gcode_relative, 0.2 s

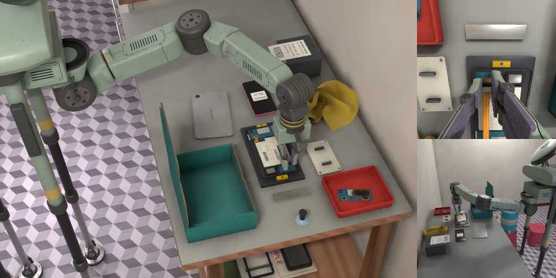R 741 -304 47, -1 0 -100, -100 3 1, 14. Base. Camera 329 -1313 1303, 13 67 -73, 97 -24 -5

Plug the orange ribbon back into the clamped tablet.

G91 G1 X-0.1 Y-6.3 Z-1.5 A0.0 B0.0 C0.0 S12.0
